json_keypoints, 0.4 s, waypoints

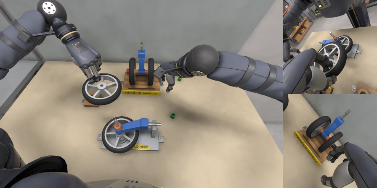R 478 -6 143, 1 0 -100, 85 52 1, 42, tips 15 18 125, 23 75 125, 7 75 125, -10 40 66, -22 39 59. L 407 271 188, -2 -4 -100, 48 88 -5, 11, tips 16 -34 124, 24 -60 125, 7 -60 126, -10 -43 56, -22 -41 51. Base. Camera 123 16 528, 59 13 -80, 21 -98 0
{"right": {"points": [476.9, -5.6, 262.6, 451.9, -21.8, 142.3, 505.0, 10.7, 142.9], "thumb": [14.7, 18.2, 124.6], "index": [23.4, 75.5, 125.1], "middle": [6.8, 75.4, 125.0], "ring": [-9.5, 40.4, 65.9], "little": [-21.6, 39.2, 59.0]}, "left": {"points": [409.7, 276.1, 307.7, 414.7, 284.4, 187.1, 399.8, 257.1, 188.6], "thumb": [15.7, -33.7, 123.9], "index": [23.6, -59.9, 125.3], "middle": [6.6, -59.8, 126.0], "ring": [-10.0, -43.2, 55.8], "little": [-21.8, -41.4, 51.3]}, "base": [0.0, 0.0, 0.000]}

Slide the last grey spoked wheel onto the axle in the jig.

{"right": {"points": [598.7, -81.4, 227.3, 568.7, -85.2, 107.1, 630.5, -79.2, 107.5], "thumb": [14.8, 18.4, 123.7], "index": [23.4, 76.1, 125.1], "middle": [6.8, 75.5, 124.9], "ring": [-9.5, 40.5, 66.0], "little": [-21.4, 39.3, 58.6]}, "left": {"points": [327.7, 187.2, 336.7, 327.1, 185.8, 216.3, 313.6, 171.2, 218.2], "thumb": [16.4, -49.8, 118.2], "index": [21.8, -51.5, 122.3], "middle": [5.8, -49.4, 121.3], "ring": [-10.4, -42.6, 55.9], "little": [-21.2, -41.0, 51.7]}}
